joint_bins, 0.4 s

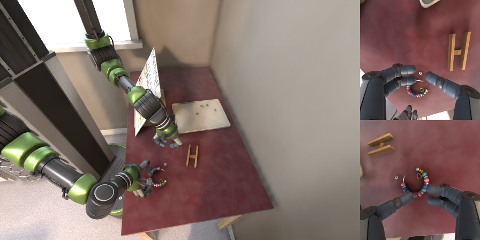R joints 7 -8 85 63 -84 54, 442 -109 52, 31 37 -88, 21 -92 -32, 23, tips 0 -20 129, 12 20 130, -12 19 130. L joints -30 -5 96 -22 -57 -144, 456 46 86, 0 0 -100, 100 -1 0, 16, tips 0 18 130, 12 -16 130, -12 -16 130. Torso joints 755. Base. Camera 625 -303 732, -20 61 -77, 94 35 2

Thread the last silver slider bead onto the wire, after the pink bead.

96 136 129 77 167 234 46 128 128 128 128 128 128 128 128 128 128 128 128 128 128 128 32 128 128 128 128 128 128 128 128 128 128 128 128 128
